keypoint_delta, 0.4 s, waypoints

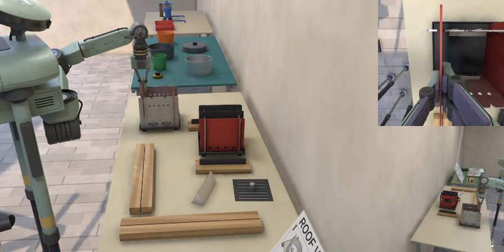R -212 627 1647, 0 100 0, 100 0 6, 1. Base. Camera 805, -1 45 90, 100 2 0

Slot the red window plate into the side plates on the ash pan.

R500544499504500502495500502 B500500500
